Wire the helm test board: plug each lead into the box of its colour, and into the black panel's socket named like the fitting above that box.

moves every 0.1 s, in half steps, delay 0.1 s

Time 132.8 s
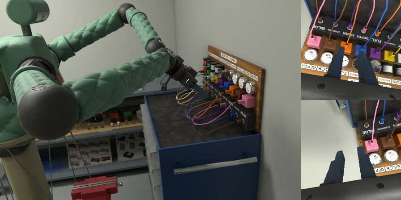C521 R548589477569572508488500599025e442546367 L542588530569572508489500599025e463510640

hold
hold
hold
R498498502
hold
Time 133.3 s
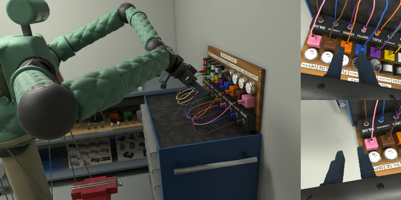C521 R548588477569572508489500599025e442546367 L542588530569572508489500599025e463510640

hold
hold
hold
hold
hold
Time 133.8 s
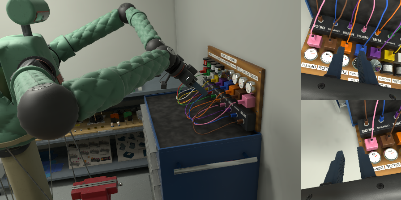C521 R548588477569572508489500599025e442546367 L542588530569572508489500599025e463510640

hold
hold
hold
hold
hold
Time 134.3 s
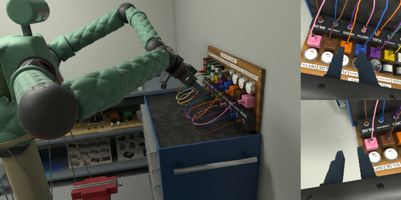C521 R548588477569572508489500599025e442546367 L542588530569572508489500599025e463510640

done
